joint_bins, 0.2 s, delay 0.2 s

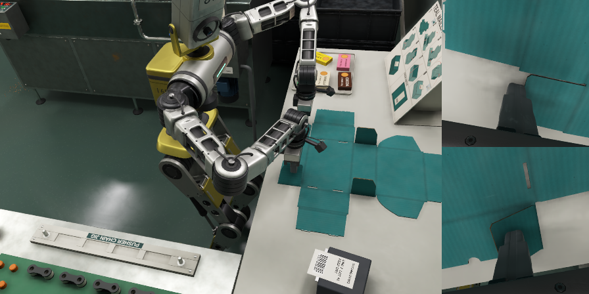R joints 85 39 -94 113 83 -85 69, 388 -125 47, 0 0 -100, 10 -99 0, 0. L joints 104 39 -124 119 -93 63 -96, 361 150 12, 0 0 -100, 10 -100 0, 0. Torso joints 403. Base. Camera 604 -1016 1072, -33 63 -70, 92 36 -11

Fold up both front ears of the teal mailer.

128 125 121 124 126 135 129 0 128 127 128 127 129 128 127 0 127 128 128 128
